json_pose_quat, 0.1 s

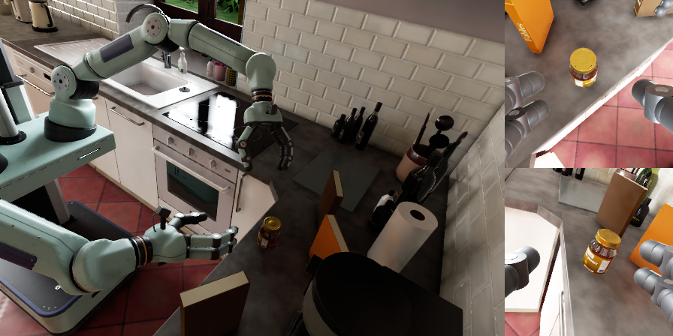R 826 17 961, 35 90 -25, 92 -28 27, 96, tips 0 -60 177, 15 58 178, -15 58 178. L 849 234 1044, 45 -47 -76, -67 -74 7, 84, tips 0 54 176, 15 -52 178, -15 -52 178. Camera 1058 -383 1508, -30 74 -60, 87 47 15
{"right": {"position": [0.826, 0.017, 0.961], "rotation": [0.272, -0.582, -0.534, -0.550], "gripper": 0.096, "thumb": [0.000, -0.060, 0.177], "index": [0.015, 0.058, 0.178], "middle": [-0.015, 0.058, 0.178]}, "left": {"position": [0.849, 0.234, 1.044], "rotation": [0.154, 0.879, -0.326, 0.312], "gripper": 0.084, "thumb": [0.000, 0.054, 0.176], "index": [0.015, -0.052, 0.178], "middle": [-0.015, -0.052, 0.178]}}

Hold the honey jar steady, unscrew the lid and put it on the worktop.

{"right": {"position": [0.838, 0.035, 0.939], "rotation": [0.284, -0.608, -0.463, -0.579], "thumb": [0.000, -0.060, 0.176], "index": [0.015, 0.059, 0.178], "middle": [-0.015, 0.059, 0.178]}, "left": {"position": [0.867, 0.223, 1.021], "rotation": [0.164, 0.859, -0.349, 0.336], "index": [0.015, -0.053, 0.178], "middle": [-0.015, -0.053, 0.178]}}
